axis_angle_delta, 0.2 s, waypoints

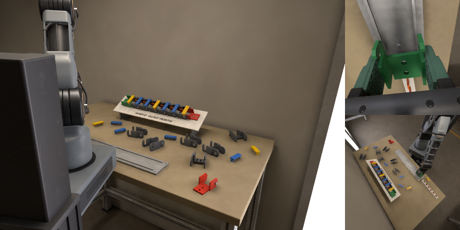R 390 164 74, 0 0 -100, -93 36 0, 55. Base. Camera -558 -397 489, 94 13 -33, 15 -99 3

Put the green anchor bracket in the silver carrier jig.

position: 0.2 -0.6 -0.8; gripper: 4.6
base: 0.0 0.0 0.0
